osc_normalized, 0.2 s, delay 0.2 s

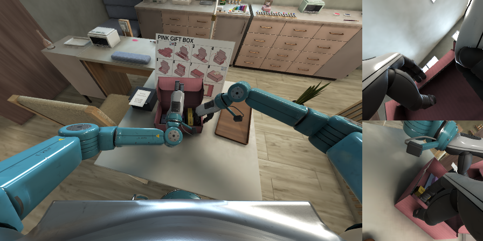R 475 -96 832, 4 3 -100, 5 100 3, 3, tips 15 36 124, 21 53 125, 2 54 125. L 567 5 935, 92 -6 -39, -39 2 -92, 42, tips 15 -21 124, 21 -76 124, 4 -79 125. Base. Head 0 56. Camera 150 0 1322, 56 0 -83, 0 -100 0

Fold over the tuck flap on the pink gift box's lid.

[0.000, 0.000, 0.000, 0.000, 0.000, 0.000, 1.00, 0.000, 0.000, 0.000, 0.000, 0.000, 0.000, 0.000, 0.000, 0.000, -0.051, 0.005, 0.109, -0.003, 0.035, 0.006, 0.24, 0.000, -0.006, 0.000, 0.009, 0.036, 0.013, -0.001, 0.023, 0.003, 0.000, 0.000, 0.000, 0.000, 0.000]
